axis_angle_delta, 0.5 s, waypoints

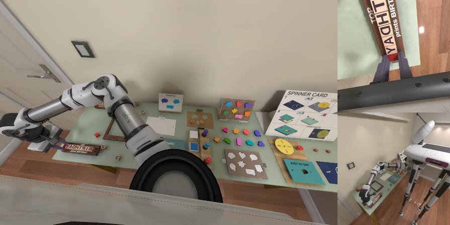R 375 572 36, 0 0 -100, -100 -2 0, 20. Base. Head 7 54. Camera 242 9 607, 58 7 -81, 12 -99 0

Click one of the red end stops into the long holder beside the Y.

position: 0.0 0.0 0.1; rotation: 0.02 0.03 -1.00 0.5; gripper: 3.6
